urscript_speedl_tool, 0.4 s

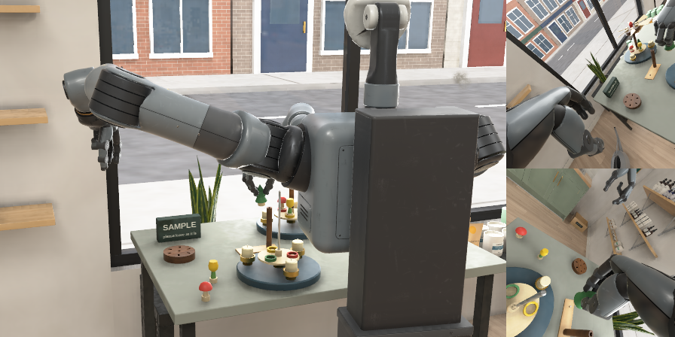R 20 462 1637, 0 98 20, -100 0 5, 9, tips 17 31 123, 24 56 125, 6 57 125, -14 43 56. L -349 358 1518, 0 100 0, -10 0 -100, 48, tips 17 -15 124, 26 -79 125, 6 -79 125, -13 -40 67. Base. Camera 670, 0 24 97, 100 -1 0

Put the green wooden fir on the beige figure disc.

speedl(in_tool([0.160, 0.059, -0.001, 0.04, 0.00, 0.14]), a=5) # right
rq_move(255) # right
set_thumb([0.000, 0.000, 0.000]) # right
set_index([0.000, 0.000, 0.000]) # right
set_middle([0.000, 0.000, 0.000]) # right
set_ring([0.000, 0.000, 0.000]) # right
speedl(in_tool([0.000, 0.000, 0.000, 0.00, 0.00, 0.00]), a=5) # left
rq_move(128) # left
set_thumb([0.000, 0.000, 0.000]) # left
set_index([0.000, 0.000, 0.000]) # left
set_middle([0.000, 0.000, 0.000]) # left
set_ring([0.000, 0.000, 0.000]) # left
set_base([0.000, 0.000, 0.000])
